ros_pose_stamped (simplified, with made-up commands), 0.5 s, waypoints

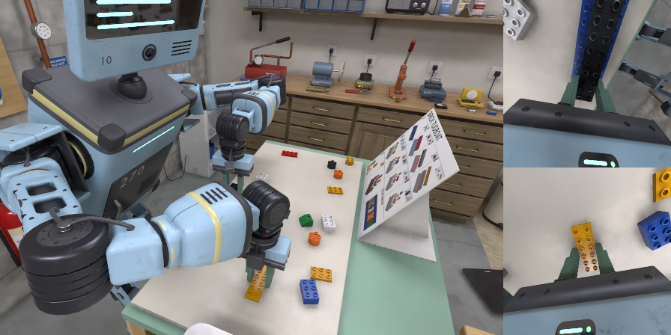R 535 -159 26, 0 -1 -100, 100 2 0, 31. L 357 87 54, 0 0 -100, -99 -10 0, 31. Base. Camera 661 -563 571, -30 80 -52, 93 37 3
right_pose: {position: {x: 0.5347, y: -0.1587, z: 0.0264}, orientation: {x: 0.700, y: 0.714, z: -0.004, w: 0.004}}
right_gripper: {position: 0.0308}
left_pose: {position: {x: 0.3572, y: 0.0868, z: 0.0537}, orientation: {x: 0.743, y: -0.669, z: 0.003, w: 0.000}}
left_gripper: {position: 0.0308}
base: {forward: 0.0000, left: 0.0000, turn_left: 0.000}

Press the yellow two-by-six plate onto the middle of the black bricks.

right_pose: {position: {x: 0.5362, y: -0.1585, z: 0.0259}, orientation: {x: 0.704, y: 0.710, z: -0.005, w: 0.003}}
right_gripper: {position: 0.0000}
left_pose: {position: {x: 0.3566, y: 0.0875, z: 0.0527}, orientation: {x: 0.741, y: -0.671, z: -0.003, w: 0.000}}
left_gripper: {position: 0.0438}
base: {forward: 0.0000, left: 0.0001, turn_left: 0.000}
